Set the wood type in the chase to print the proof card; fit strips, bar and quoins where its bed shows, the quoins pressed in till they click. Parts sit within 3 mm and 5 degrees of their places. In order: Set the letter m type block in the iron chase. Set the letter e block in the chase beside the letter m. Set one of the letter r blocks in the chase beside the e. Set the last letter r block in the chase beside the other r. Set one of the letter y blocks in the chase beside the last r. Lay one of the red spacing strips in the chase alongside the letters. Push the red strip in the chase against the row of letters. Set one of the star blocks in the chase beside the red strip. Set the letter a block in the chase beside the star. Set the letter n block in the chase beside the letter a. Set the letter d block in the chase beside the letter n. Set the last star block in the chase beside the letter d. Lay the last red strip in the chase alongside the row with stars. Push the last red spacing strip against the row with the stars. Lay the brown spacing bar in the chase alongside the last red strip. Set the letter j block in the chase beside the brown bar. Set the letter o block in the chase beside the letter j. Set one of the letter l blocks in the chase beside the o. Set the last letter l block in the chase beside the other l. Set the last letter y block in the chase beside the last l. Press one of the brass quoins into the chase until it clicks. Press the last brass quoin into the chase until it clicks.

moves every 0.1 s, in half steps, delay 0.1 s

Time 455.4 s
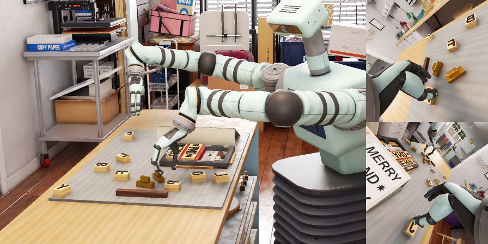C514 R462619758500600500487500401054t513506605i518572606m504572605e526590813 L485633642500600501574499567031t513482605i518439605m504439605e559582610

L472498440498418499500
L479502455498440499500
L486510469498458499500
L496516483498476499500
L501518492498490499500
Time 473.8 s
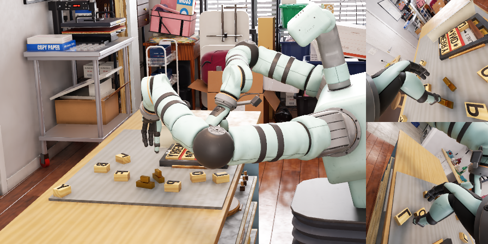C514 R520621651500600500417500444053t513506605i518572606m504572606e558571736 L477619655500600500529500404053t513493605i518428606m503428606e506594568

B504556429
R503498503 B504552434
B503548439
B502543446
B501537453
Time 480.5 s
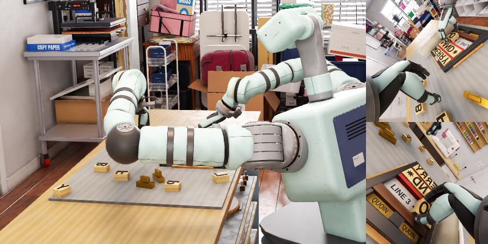C514 R519639710500600502402500518036t512511604i518560605m503560606e608583739 L472619672500600500485500401053t513493605i518428606m503428606e468594579

R503496499t500499500i500501500m500501500 L591500465500552500500
R503486499t500498500i500502500m500502500 L612506456500564500500
R502472501t500498500i500503500m500503500 L621516453498570499500
R506442511t500495500i500507500m500507500 L624536452498572499500
R515418527t500495500i500510500m500510500 L624556452498572499500
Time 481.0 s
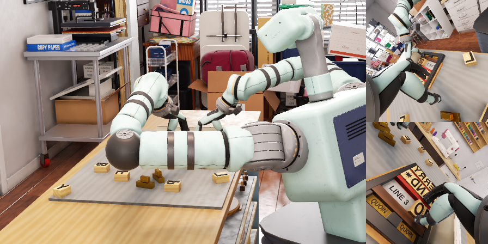C514 R520632711500600502402500518044t512507604i518564605m503564606e609580739 L502624661499600500433500426053t513493605i518428606m503428606e468599578

R529420558500498500500t500498500 L617560453499568497500
R543436588t501501500 L605556457499560497500
R554462609500496500500 L574538471498542499500
R559486619498496499500 L542518486498524499500
R558496621498496499500 L517506494
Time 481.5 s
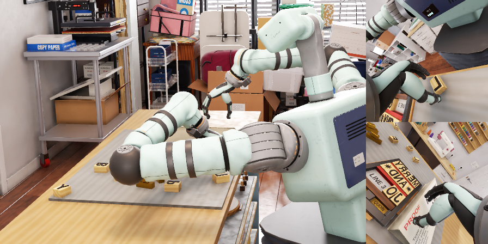C514 R531619735500600501401500516053t513506604i518572605m503572606e628578739 L524636653500600500407500463053t513493605i518428606m503428606e468609585

R558498621500496500500e546510497
R556496621502496501500 L501498496
R558496617
R551498606501496498500
R541498587
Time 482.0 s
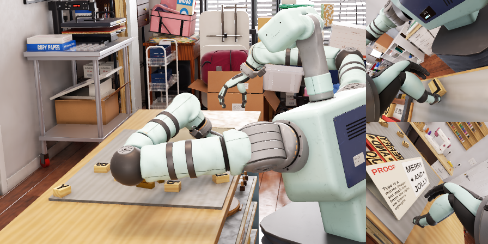C514 R546619768500600499401500512053t513506604i518572605m503572606e637581739 L525636652500600500407500464053t513493605i518428606m503428606e468609585

R526498555
R514498525
R506496507
hold
hold
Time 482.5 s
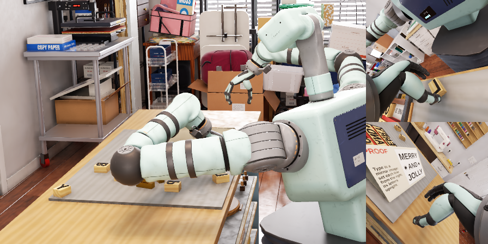C514 R550619777500600500401500511053t513506604i518572605m503572606e636582739 L525636652500600500407500464053t513493605i518428606m503428606e468609585

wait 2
R500496496
R498494495
hold
R500496496
hold
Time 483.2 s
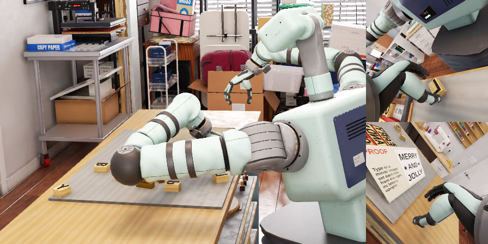C514 R550619776500600500401500512053t513506604i518572605m503572606e636582739 L525636652500600499407500464053t513493605i518428606m503428606e468609585

hold
L501510498502502501500t500498500i500501500m500503500
L500522496t500496500i500503500m500505500
L500520496m500505500
L501512498t500497500i500503500m500505500
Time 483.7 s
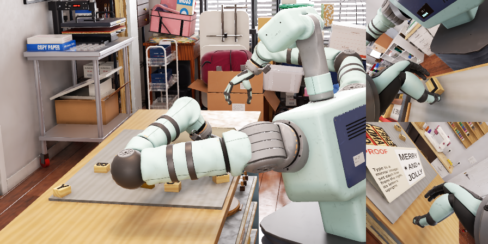C514 R550619776500600500401500512053t513506604i518572605m503572606e636582739 L525640652500600500406500465047t513491605i518430606m503432606e469612584

Lt500497500i500504500m500506500
Lt500497500i500504500m500506500
Lt500496500i500505500m500506500
Lt500496500i500506500m500506500
Lt500501499i500507499m500500499
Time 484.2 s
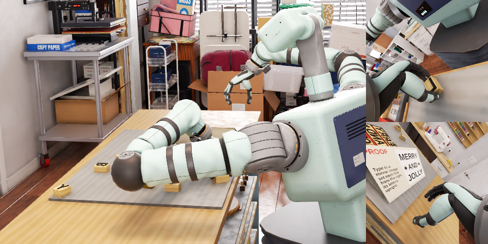C514 R550619776500600500401500512053t513506604i518572605m503572606e636582739 L525641652500600500406500465038t513488605i518437606m503439606e469613584

Li500507499
Lt500496499i500502499m500503499
L501496498t500490499i500503499m500505499
L500482500500496500500t501485499i499505499m500506499
L500468504500488500500i499506499
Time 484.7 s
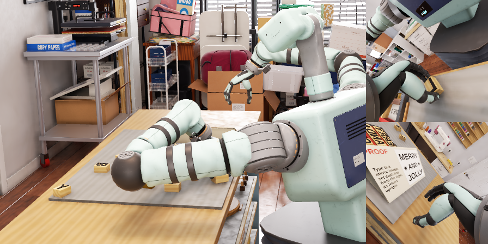C514 R550619776500600500401500512053t513506604i518572605m503572606e636582739 L525640652500600500407500464036t513488604i518440605m503440605e469612584

L499462519500470500500
L496464533500448500500i500507499
L494478547500424500500
L492492559502406501500e499478519
L491496567502396501500e503476542
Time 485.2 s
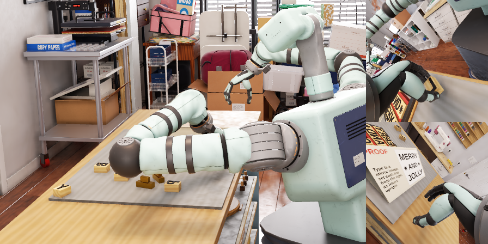C514 R550619776500600500401500512053t513506604i518572605m503572606e636582739 L523633663500600499442499419035t513488605i518439605m503440605e468603587

L492496570502392501500e508466563
L492496570502390501500e518456586
L492496570502390501500
L491496572502388501500
L491496572503390503500
